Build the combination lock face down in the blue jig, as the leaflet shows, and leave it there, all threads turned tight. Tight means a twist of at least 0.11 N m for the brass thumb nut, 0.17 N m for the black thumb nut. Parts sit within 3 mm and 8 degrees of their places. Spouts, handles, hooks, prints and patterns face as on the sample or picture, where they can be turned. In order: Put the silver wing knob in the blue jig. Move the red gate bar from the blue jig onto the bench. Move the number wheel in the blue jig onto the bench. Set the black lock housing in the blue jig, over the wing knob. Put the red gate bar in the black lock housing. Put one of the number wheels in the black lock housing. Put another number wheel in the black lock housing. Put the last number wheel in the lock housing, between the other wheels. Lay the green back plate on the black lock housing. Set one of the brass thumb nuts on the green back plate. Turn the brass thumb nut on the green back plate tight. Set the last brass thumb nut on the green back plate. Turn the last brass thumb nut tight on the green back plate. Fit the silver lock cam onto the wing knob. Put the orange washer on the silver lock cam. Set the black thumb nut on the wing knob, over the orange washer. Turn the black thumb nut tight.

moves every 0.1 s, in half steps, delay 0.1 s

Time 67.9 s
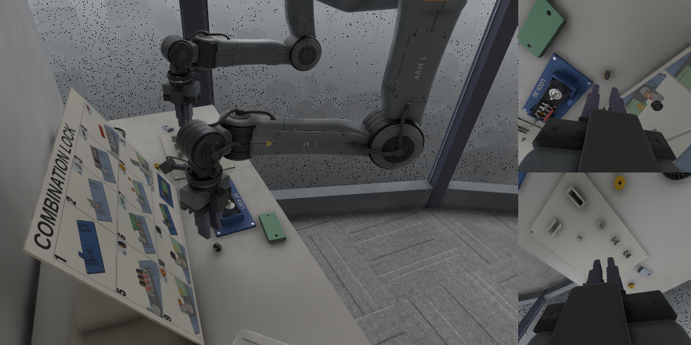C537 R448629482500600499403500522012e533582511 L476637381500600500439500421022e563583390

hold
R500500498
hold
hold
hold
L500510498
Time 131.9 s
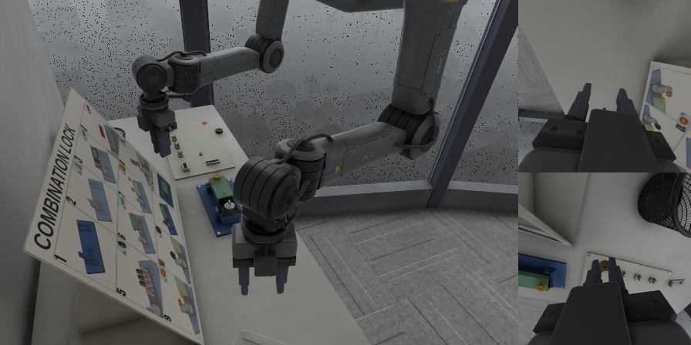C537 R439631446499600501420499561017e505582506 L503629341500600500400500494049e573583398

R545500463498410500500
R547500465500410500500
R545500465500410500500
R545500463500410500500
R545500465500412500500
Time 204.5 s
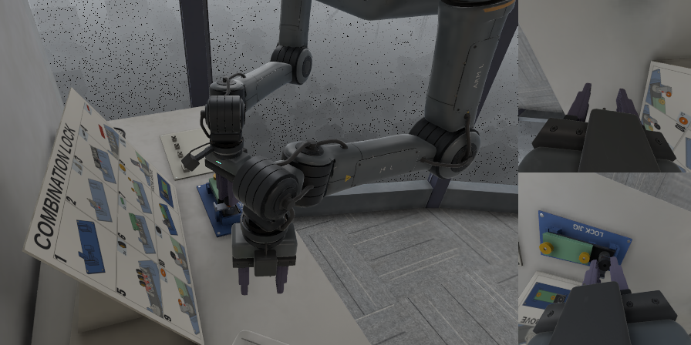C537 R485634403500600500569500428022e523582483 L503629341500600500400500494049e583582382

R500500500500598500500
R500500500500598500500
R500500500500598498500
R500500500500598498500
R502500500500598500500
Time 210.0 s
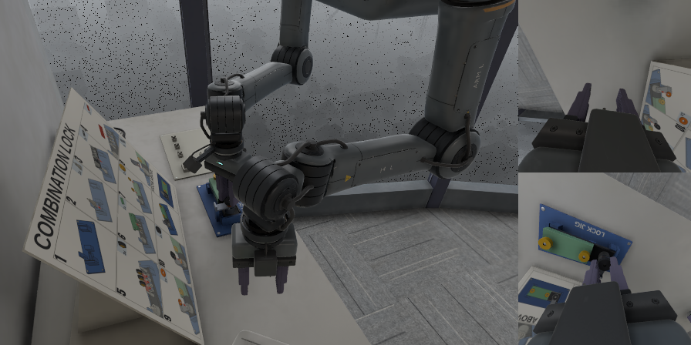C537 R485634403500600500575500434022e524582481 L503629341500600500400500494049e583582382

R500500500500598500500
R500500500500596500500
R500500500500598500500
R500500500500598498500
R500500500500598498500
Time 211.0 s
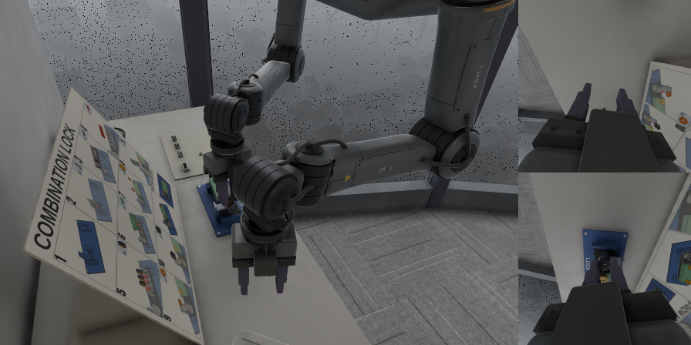C537 R485634403499600499415499448022e520582487 L503628341500600500400500494049e583582382

R502500500500598498500e481498493
R502500500500590498510
R502500500500556498507
hold
hold
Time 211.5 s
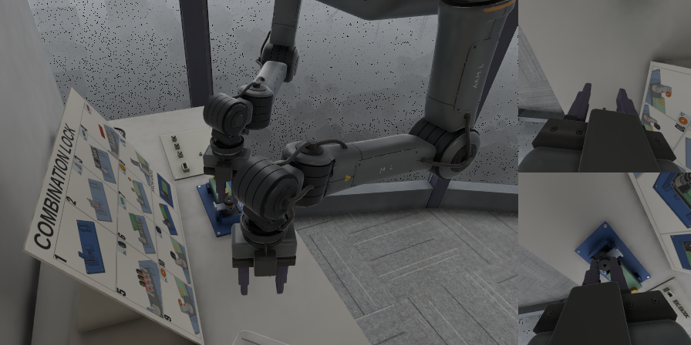C537 R485634403499600500402500517022e516582487 L503628341500600500400500494049e583582382

hold
hold
R498500500500500500500
hold
hold
R500500500500480500500
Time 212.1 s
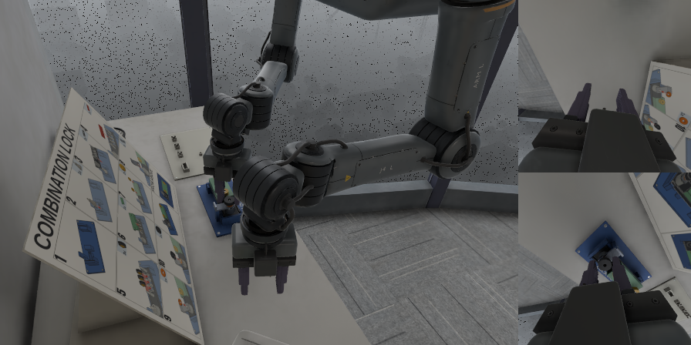C537 R485634403500600500401500517029e516582486 L503629341500600500400500494049e583582382

R500500500500458500500
R500500500500432500500
R500500500500408500500
R500500500500398500500
R500500500500396500500
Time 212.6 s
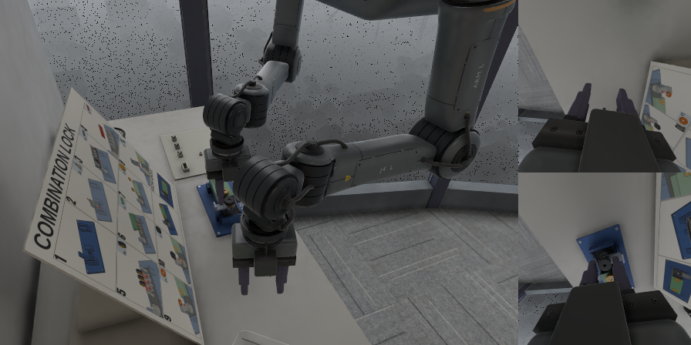C537 R485634403500600500405500468029e518582487 L503629341500600500400500494049e583582382

R500500500500394500500
R500500500500396500500
R500498500500396502500
R500500500500394500500
R500500500500396500500
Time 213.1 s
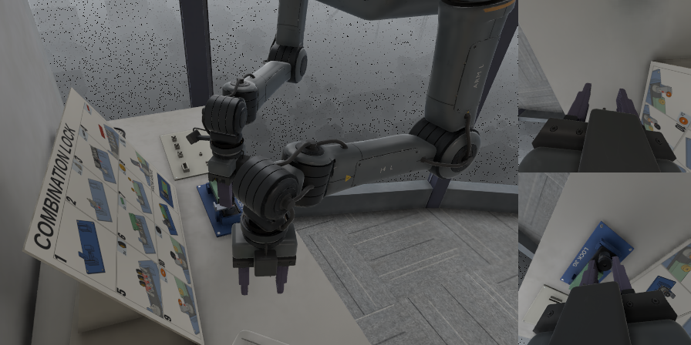C537 R485634403500600500476500403029e521582486 L503629341500600500400500494049e583582382

R500500498500396500500
R500500500500396500500
R500500500500396500500
R500500500500396500500
R500500500500400500500e502498486
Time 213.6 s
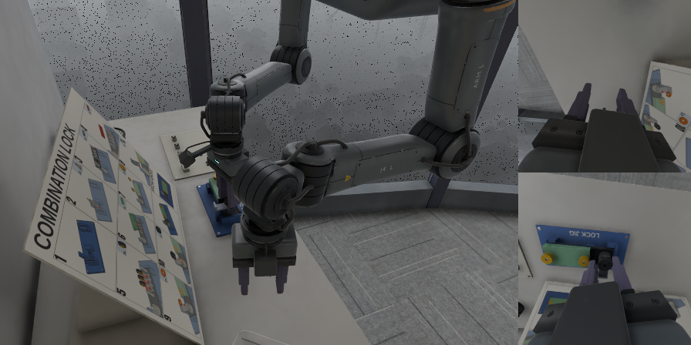C537 R485634403500600500569500428029e523582482 L503629341500600500400500494049e583582382

R500500500500422500500
R500500500500448500500
R500500500500472500500
R500500500
hold
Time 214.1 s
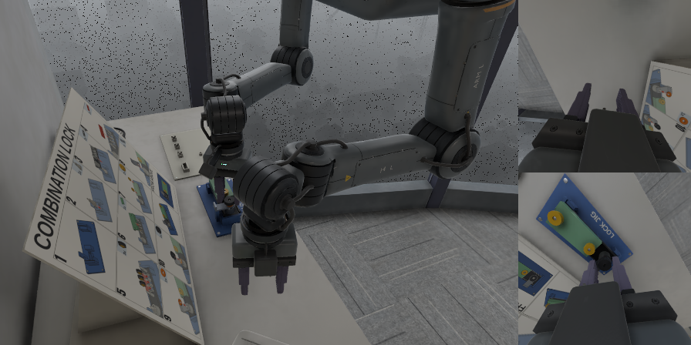C537 R485634403500600500599500483029e523581479 L503629341500600500400500494049e583582382

R500500500500502500485
hold
hold
hold
hold
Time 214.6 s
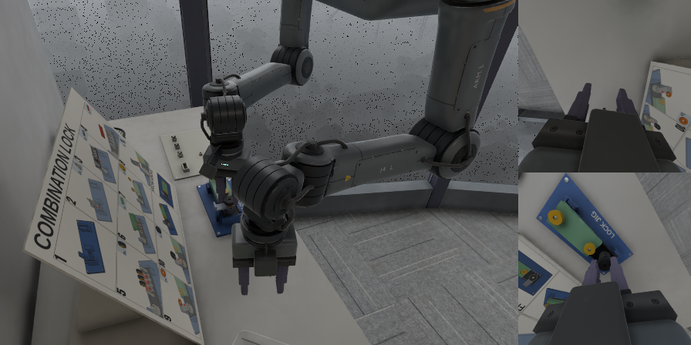C537 R485634403500600500599500483023e523581479 L503629341500600500400500494049e583582382

hold
R500500500500516500500
R500500500500536500490
R500500500500562500500
R500500500500584500500
R500500500500596500500
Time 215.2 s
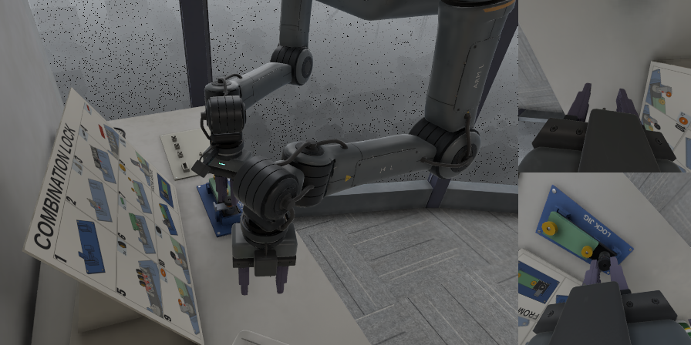C537 R485634403500600500590500457022e523581481 L503629341500600500400500494049e583582382

R500500500500598500500
R502500500500598500500
R500500500500598498500
R500500500500598498500
R502500500500598500500
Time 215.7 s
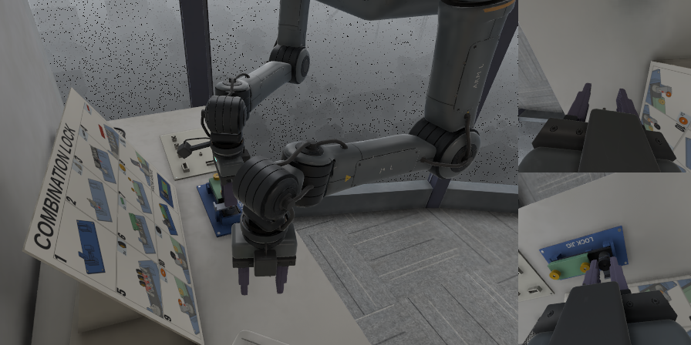C537 R485634403500600500520500402022e522582485 L503629341500600500400500494049e583582382

R502500500500598500500
R502500500500598498500
R502500500500598498500
R502500500500598500500
R502500500500598500500
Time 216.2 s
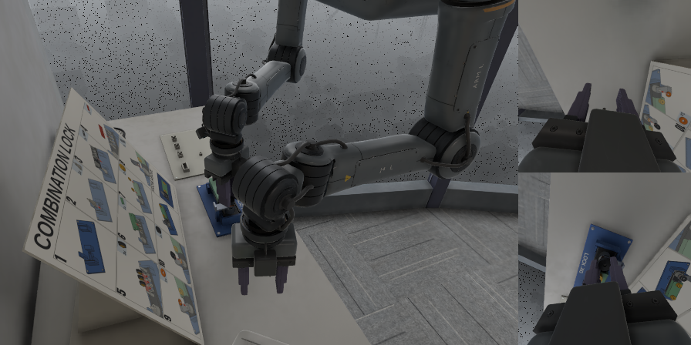C537 R485634403500600500432500426022e520582487 L503628341500600500400500494049e583582382

R500500500500596498500
R500500500500596498500
R500500498500590500510e483498493
R500500500500556500507
R500500500500520500500
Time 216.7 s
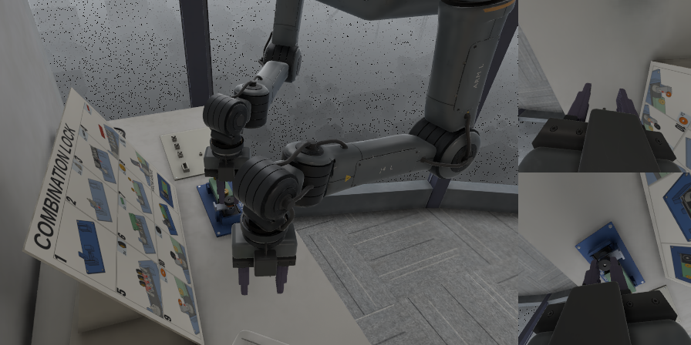C537 R485634403500600500400500508022e517582487 L503629341500600500400500494049e583582382

hold
hold
hold
hold
hold
R500500500500480500500
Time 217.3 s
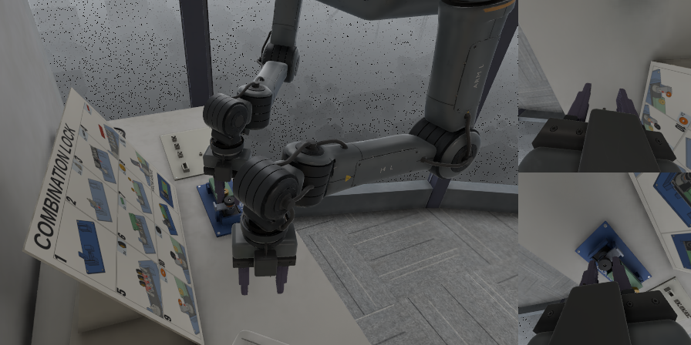C537 R485634403500600500401500517029e516582486 L503629341500600500400500494049e583582382

R500500500500458500500
R500500500500430500500
R500500500500406500500
R500500500500396500500
R500500498500396500500
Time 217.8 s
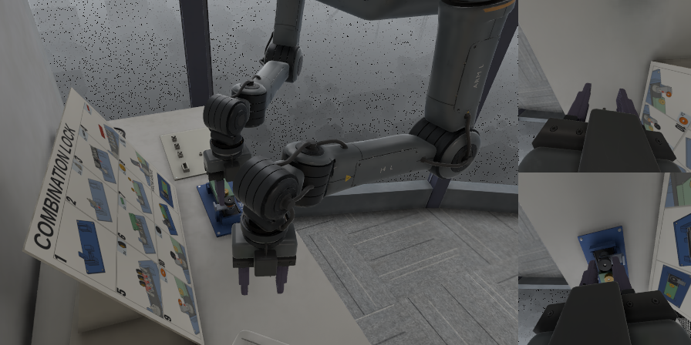C537 R485634403500600500409500458029e518582487 L503629341500600500400500494049e583582382

R502500500500396500500
R500500500500394500500
R500500500498394500500
R500500500498394500500
R500500500500394500500
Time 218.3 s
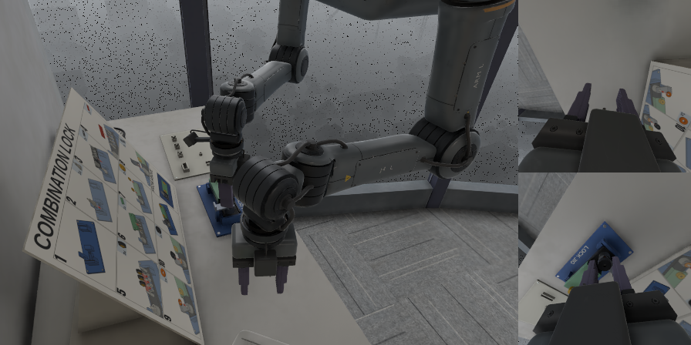C537 R485634403500600500487500401029e522582486 L503629341500600500400500494049e583582382

R500500500500400500500
R500498500500422500500
R500500500500448500500e500500500
R500500500500472500500
hold
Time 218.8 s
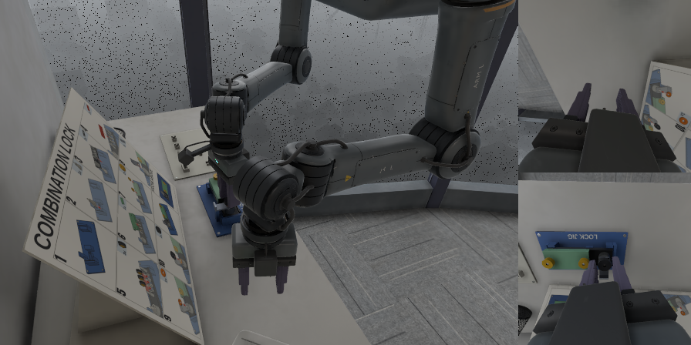C537 R485634403501600500557500418029e523582483 L503629341500600500400500494049e583582382

hold
R500500500500502500485
hold
hold
hold
hold
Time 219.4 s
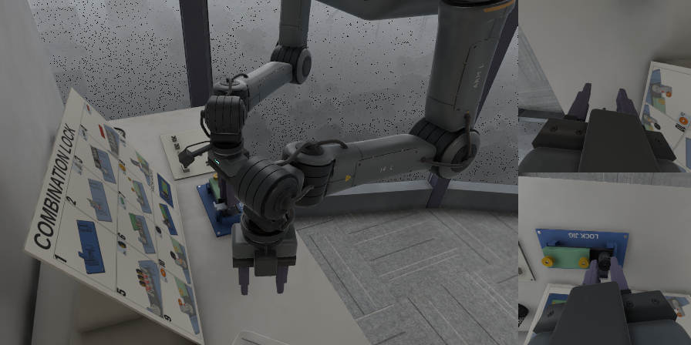C537 R485634403501600500558500418023e523582483 L503629341500600500400500494049e583582382

hold
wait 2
R500500500500516500500
R498500500500536500500
R498500500500562500500
R500500500500582500500
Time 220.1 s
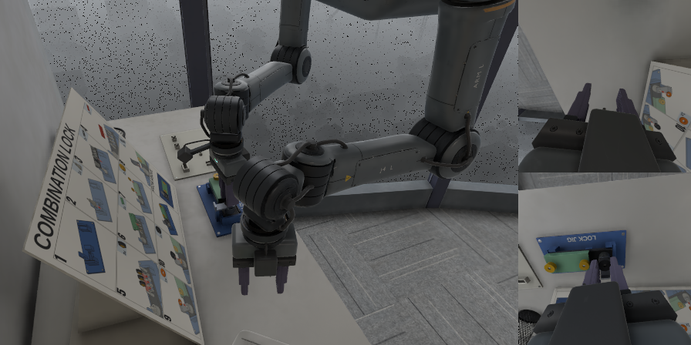C537 R485634403501600500541500409022e523582484 L504629341500600500400500494049e583582382

R500500500500592500500
R500500500500596500500
R500500500502598500500
R500500500502598500500
R500500500500596500500
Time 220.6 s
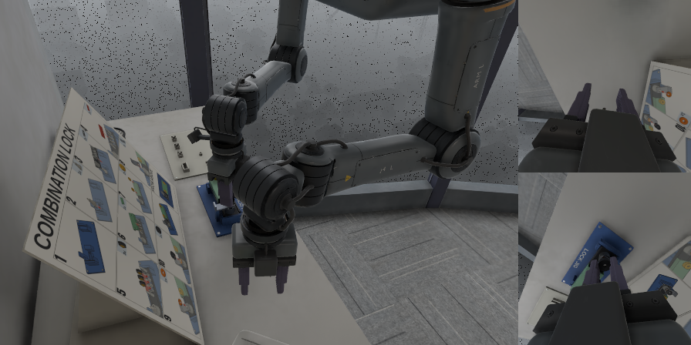C537 R485634403500600500454500411022e521582486 L503629341500600500400500494049e583582382

R500500500500596500500
R500500500500596498500
R500500500500596498500
R502500500500596500500
R502500500500590500510
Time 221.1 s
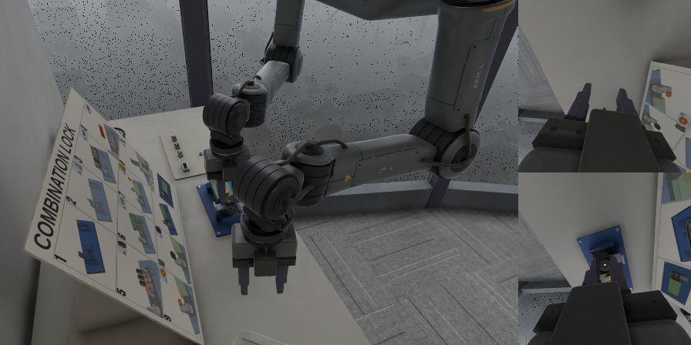C537 R485634403500600500401500483022e518582487 L503628341500600500400500494049e583582382

R502500500500556498507
hold
hold
hold
R500500500500500500500
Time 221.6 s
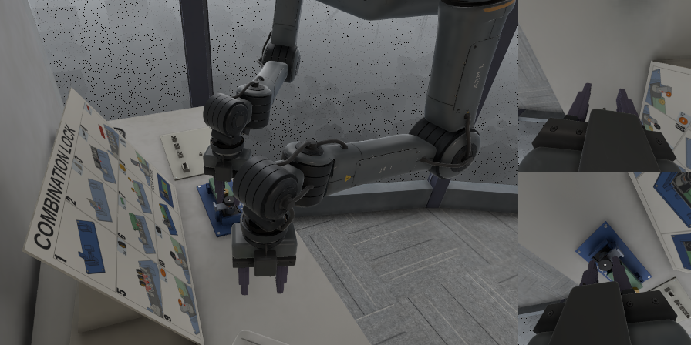C537 R485634403500600500401500517029e517582487 L503629341500600500400500494049e583582382

hold
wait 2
R500500500500480500500
R500500500500458500500
R500500500500430500500
R500500500500406500500
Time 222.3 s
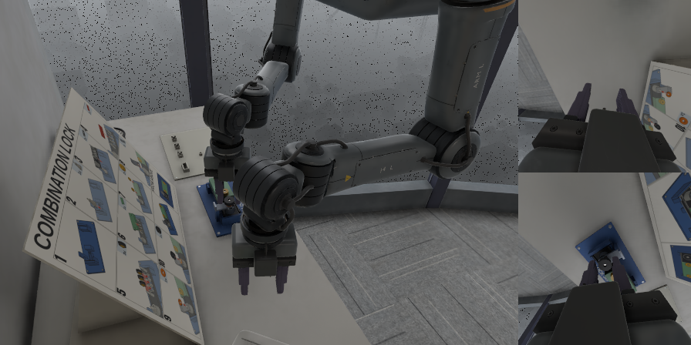C537 R485634403500600500400500495029e517582487 L503629341500600500400500494049e583582382

R500500500500398500500
R500500500500396502500
R500500500500394502500
R500500500500394500500
R500500500500396500500
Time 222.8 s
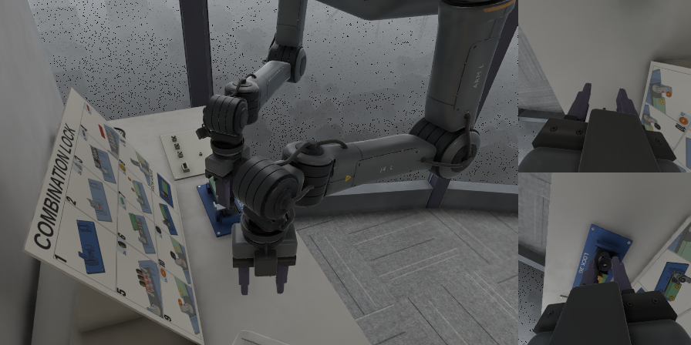C537 R485634403500600500450500414029e520582487 L503629341500600500400500494049e583582382

R500500500500396500500
R500500500500394500500e505500495
R500500500500398500500
R500500500500422500500
R500500500500448500500
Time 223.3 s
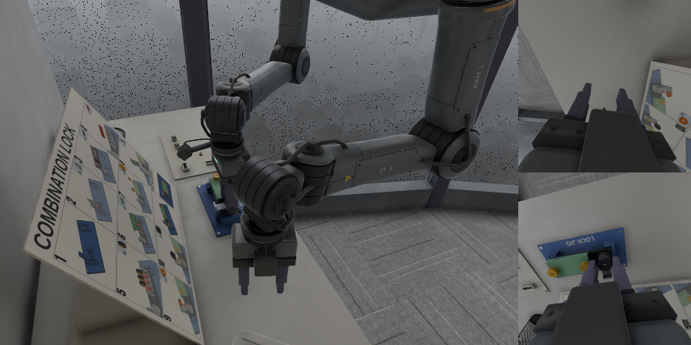C537 R485634403500600500542500409029e522582485 L503629341500600500400500494049e583582382

R500500500500472500500
hold
hold
R500500500500502500485
hold
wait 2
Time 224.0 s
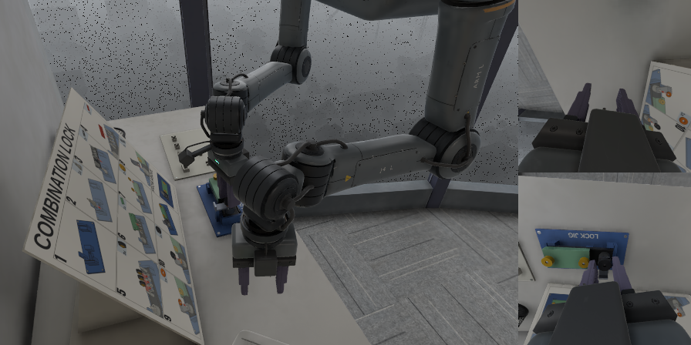C537 R485634403500600500558500418028e523582484 L503629341500600500400500494049e583582382

hold
hold
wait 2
R500500500500516500500
R500500500500536500500
R500500500500560500500
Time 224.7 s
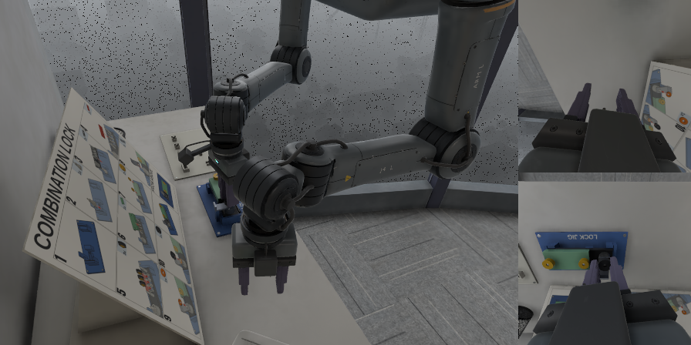C537 R485634403500600500550500413022e523582484 L503629341500600500400500494049e583582382

R500500500500582500500
R500500500500594500500
R500500500500598500500
R500500500500598500500
R500500500500596500500
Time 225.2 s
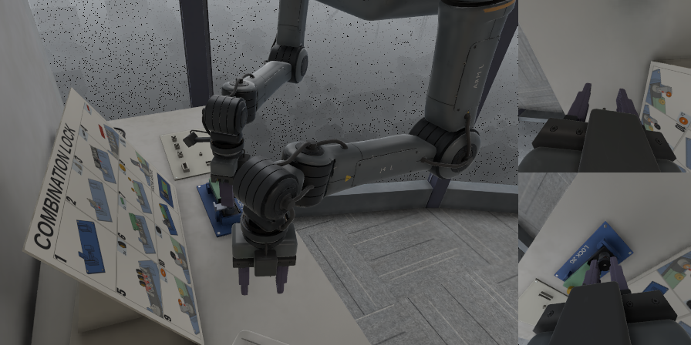C537 R485634403500600499471499404022e521582486 L503629341500600500400500494049e583582382

R500500500500596498500
R500500500500596498500
R500500500500596498500
R502500500500592500500
R502500500500574500500
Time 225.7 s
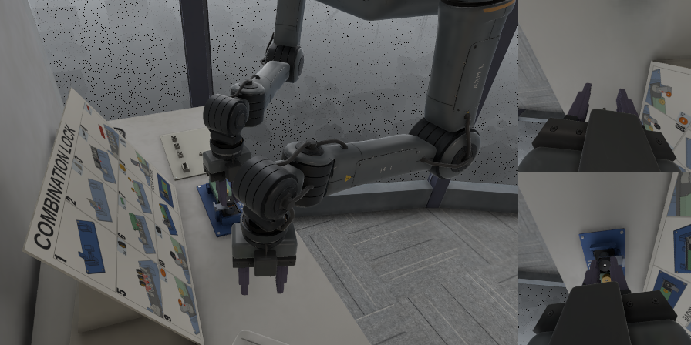C537 R485634403500600499406500465022e519582487 L503629341500600500400500494049e583582382

R502500500500554498500
R502500500500540498500
R502500500500530498500
R502500500500526498500
R502500500500522500500
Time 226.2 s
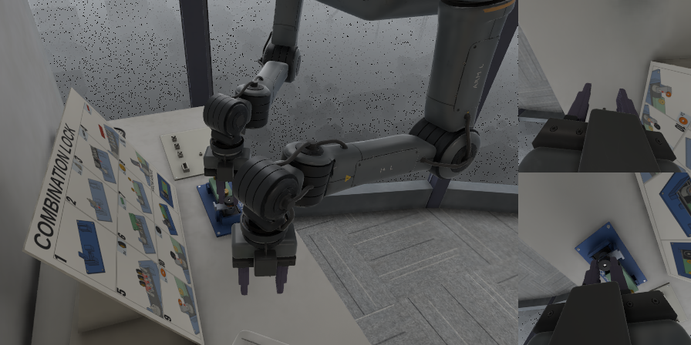C537 R485634403500600499400500509022e517582487 L503628341500600500400500494049e583582382

R502500500500512500500
R502500500500504498500
hold
hold
R502500500500518498500
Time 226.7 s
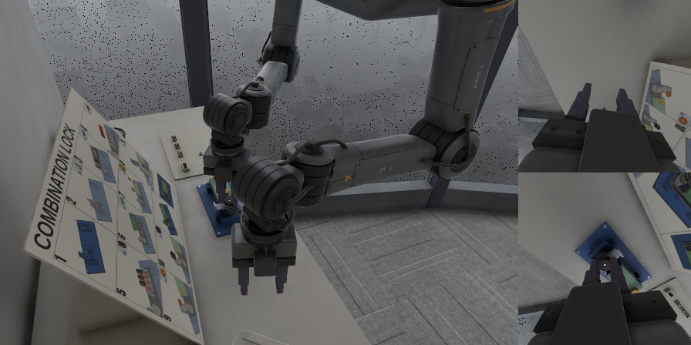C537 R485634403500600500401500517022e516582487 L503628341500600500400500494049e583582382

R502500500500538498500
R502500500500564498500
R502500500500584498500e484496487
R502500500500578498500
R502500500500560500500
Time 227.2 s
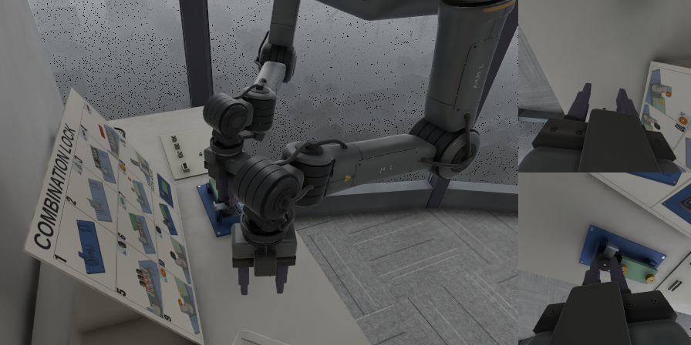C537 R485634403500600500424500565022e514582485 L503628341500600500400500494049e583582382

R502500500500546500500
R502500500500534498500
R502500500500528498500
R502500500500524500500
R502500500500516500500
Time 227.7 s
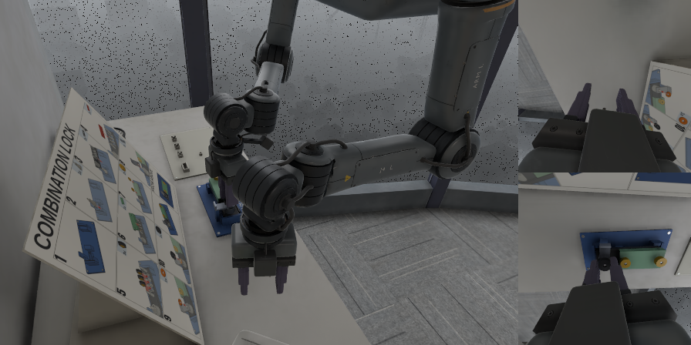C537 R485634403500600500452500588022e512581484 L503628341500600500400500494049e583582382

hold
hold
R500500500500514498500
R500500500500528498500
R502500500500532500500
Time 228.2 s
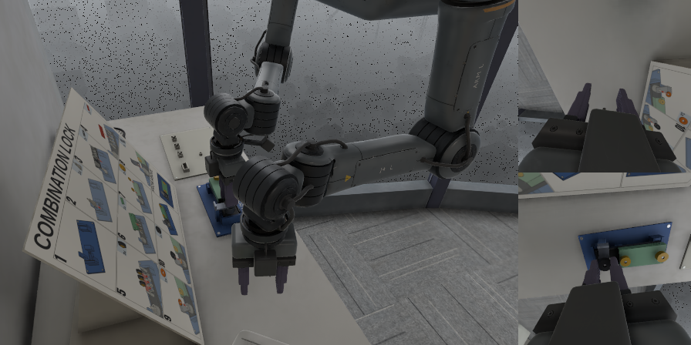C537 R485634403500600500462500592022e512581483 L503629341500600500400500494049e583582382

R502500500500530500500
R502500500500526500500
R500500500500524500500
hold
R500500500500506500500
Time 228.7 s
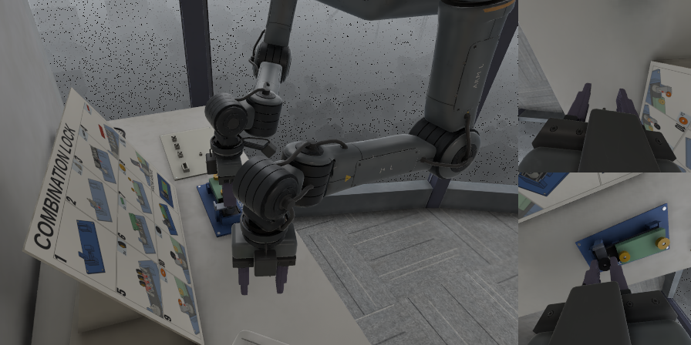C537 R485634403500600500484500599022e510581482 L503629341500600500400500494049e583582382

hold
hold
R500500500500502500510
R500500500500502500507
hold
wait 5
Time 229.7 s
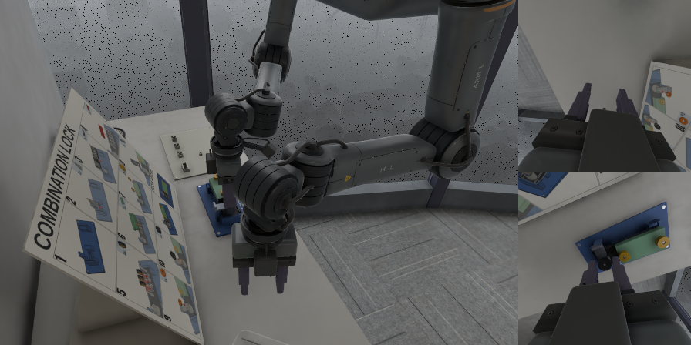C537 R485634403500600500485500599029e510581482 L503629341500600500400500494049e583582382

hold
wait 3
R499480504498502500521
R497462516498504500500
R488466547500512498500
R481480576502520498500e458496568
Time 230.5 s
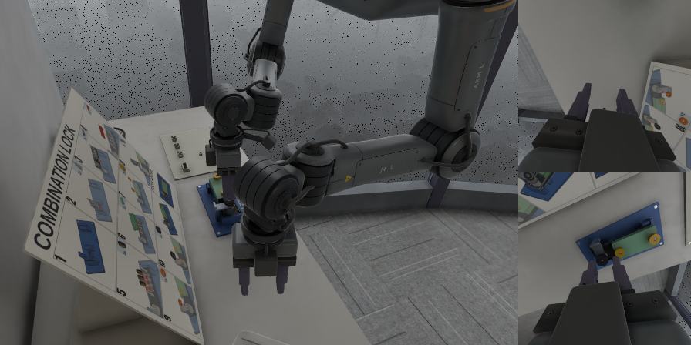C537 R485629406500600499488501599038e506580485 L503628341500600500400500494049e583582382

R477490594500524500500e475496583
R475494597500526500500e499498589
R476494599500528498500
R477494597500526498500e514492584
R474494599502526500500e525490579
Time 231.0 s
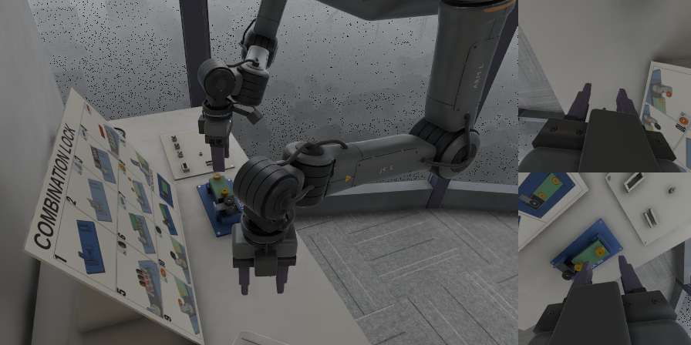C537 R478626432500600499512501599050e502579507 L503629341500600500400500494049e583582382

R474496599502526500500e525488576
R476496593502526500500e531488564
R477494585502524500500e539490554
R482496566500518500500e532492538
R489500541500510500500e523494520
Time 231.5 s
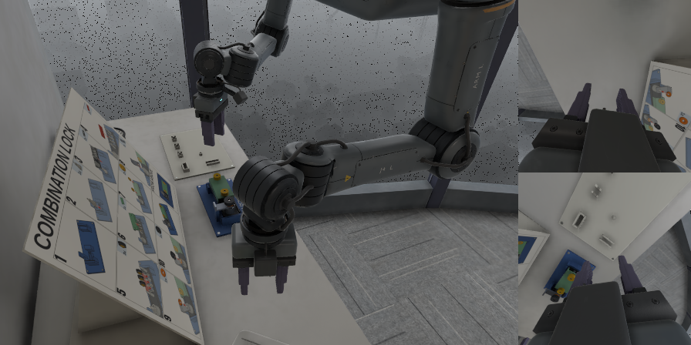C537 R471624457500600500535500594050e511576526 L503629341500600500400500494049e583582382

R495500517e515498509
R499500504
hold
hold
hold
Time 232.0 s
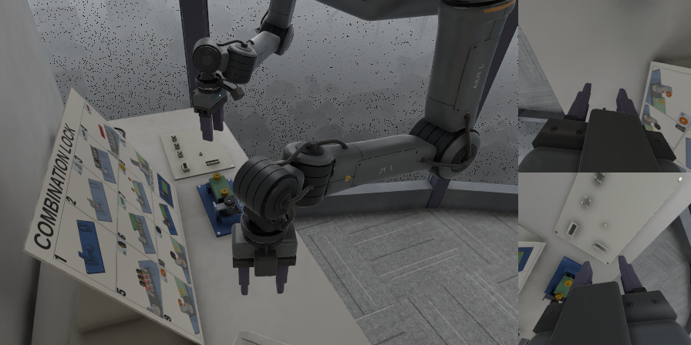C537 R471624461500600500538500593050e514576529 L503629341500600500400500494049e583582382

hold
hold
hold
hold
hold
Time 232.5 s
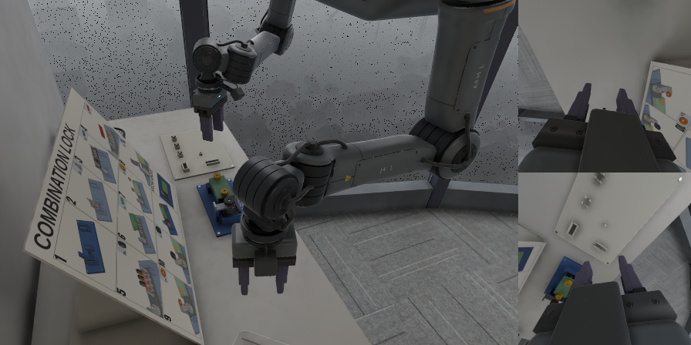C537 R471624461500600500538500593050e514576529 L503629341500600500400500494049e583582382

done
